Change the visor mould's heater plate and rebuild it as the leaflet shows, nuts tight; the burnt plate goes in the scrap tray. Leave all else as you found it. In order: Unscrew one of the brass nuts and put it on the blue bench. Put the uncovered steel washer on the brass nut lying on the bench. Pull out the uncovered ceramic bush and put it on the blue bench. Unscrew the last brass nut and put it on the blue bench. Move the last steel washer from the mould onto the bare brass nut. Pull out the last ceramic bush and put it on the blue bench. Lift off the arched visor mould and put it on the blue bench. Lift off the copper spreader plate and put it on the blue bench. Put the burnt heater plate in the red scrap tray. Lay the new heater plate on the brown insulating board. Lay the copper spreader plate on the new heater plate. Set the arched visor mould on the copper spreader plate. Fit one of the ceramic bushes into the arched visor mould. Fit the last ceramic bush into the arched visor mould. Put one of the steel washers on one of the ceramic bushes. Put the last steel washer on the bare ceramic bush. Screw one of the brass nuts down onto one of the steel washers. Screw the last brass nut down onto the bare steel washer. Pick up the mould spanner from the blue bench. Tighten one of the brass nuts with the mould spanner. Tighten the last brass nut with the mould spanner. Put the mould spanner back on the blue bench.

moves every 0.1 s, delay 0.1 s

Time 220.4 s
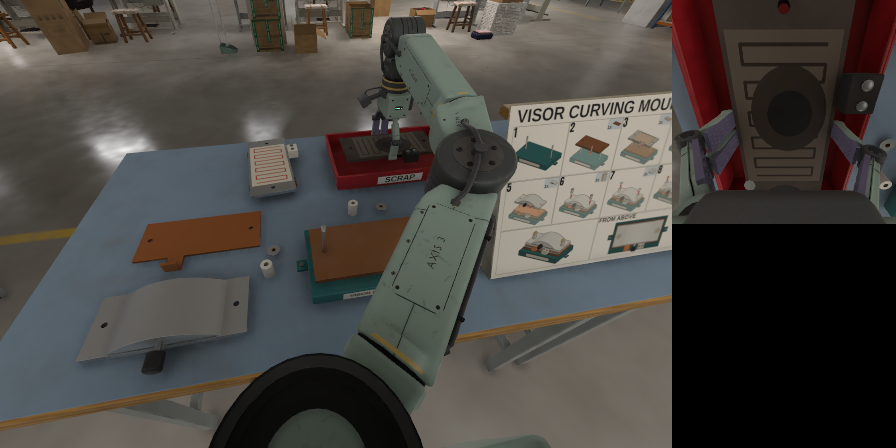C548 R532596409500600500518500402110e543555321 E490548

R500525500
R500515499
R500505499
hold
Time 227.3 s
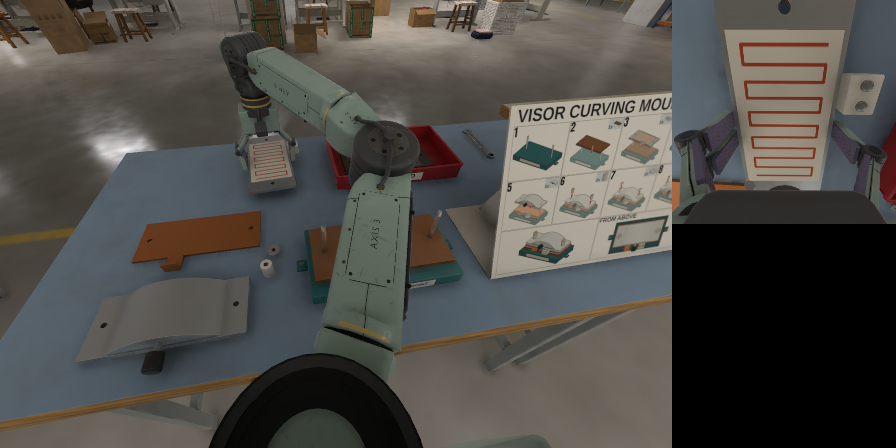C548 R454597396500600499597500525110e516558333 E490548

R513448486501510500500
R521451477500515500500
R527461470500520500500
R533473464500524500500
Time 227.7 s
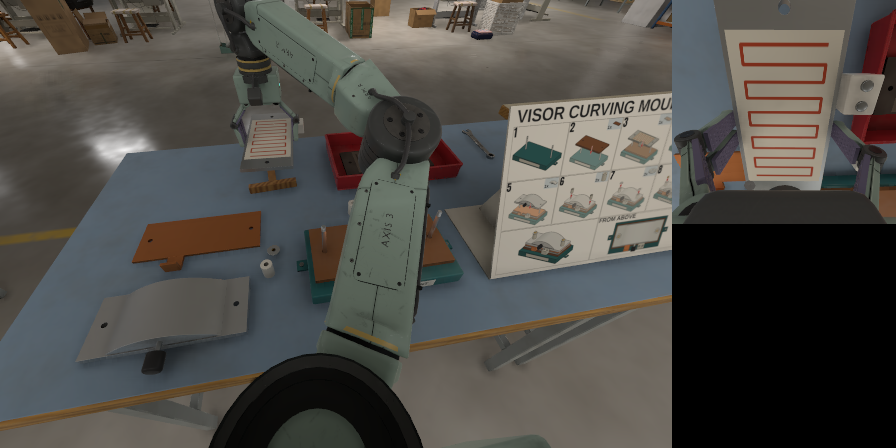C548 R460578389500600500600500508110e519548330 E490548

R537482460499526500500
R540491457499528500500
R540496457499529500500
R539498457499529500500
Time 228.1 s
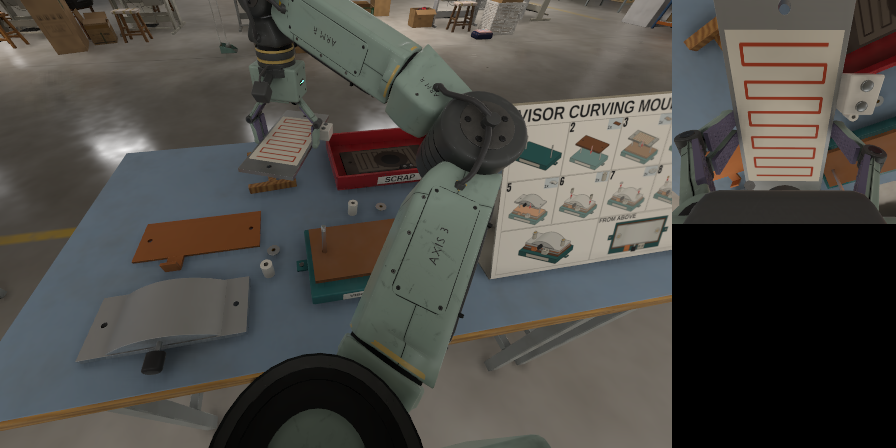C548 R475572373500600501596501471110e537543319 E490548

R539498456498529500500
R539499456498529500500
R539499457499529500500
R539499457499528500500
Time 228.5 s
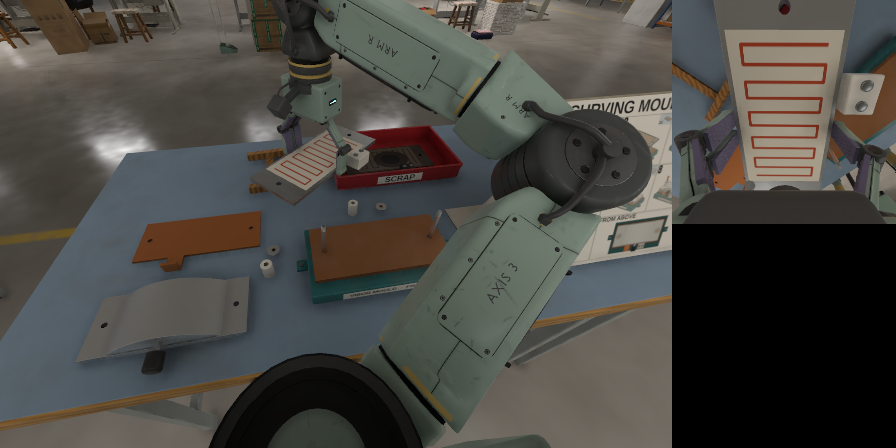C548 R491572355500600501576500435110e556541304 E490548

R539499457499528500500
R540499457499529500500e529495444
R538499458499528500500e526502447
R534499462499525500500e521507454
